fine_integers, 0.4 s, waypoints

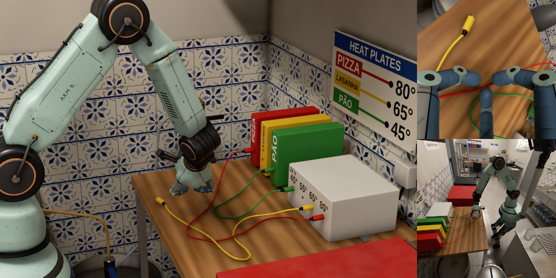R 413 194 74, 9 64 -76, 91 27 33, 18, tips 0 -17 133, 15 9 132, -15 9 133. Base. Camera -13 -1258 817, 29 88 -37, 95 -31 0
41287,19376,7439,-14954,-22448,-8907,1830,0,-1703,13288,1486,880,13250,-1486,856,13269,0,0,0

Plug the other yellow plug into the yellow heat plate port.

35817,23552,3633,-10426,-24220,-7552,1840,0,-1727,13318,1499,882,13244,-1481,844,13275,14,2,0
